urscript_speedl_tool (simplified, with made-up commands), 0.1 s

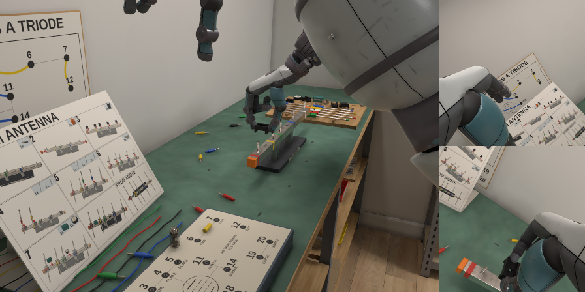R 117 337 1019, -3 100 1, -89 -4 45, 16, tips 22 32 153, 23 82 154, 9 56 79. L -71 46 607, -34 91 25, 73 42 -55, 119, tips 21 14 152, 30 -130 154, 6 -130 154. Base. Camera 498, 0 37 93, 100 0 0

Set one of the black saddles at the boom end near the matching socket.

right: speedl(in_tool([0.091, -0.011, 0.034, -0.05, 0.02, 0.04]), a=5)
right: rq_move(252)
right: set_thumb([0.000, 0.000, 0.000])
right: set_index([0.000, 0.000, 0.000])
right: set_middle([0.000, 0.000, 0.000])
left: speedl(in_tool([0.000, 0.000, 0.000, 0.00, 0.00, 0.00]), a=5)
left: rq_move(0)
left: set_thumb([0.000, 0.000, 0.000])
left: set_index([0.000, 0.000, 0.000])
left: set_middle([0.000, 0.000, 0.000])
set_base([0.000, 0.000, 0.00])
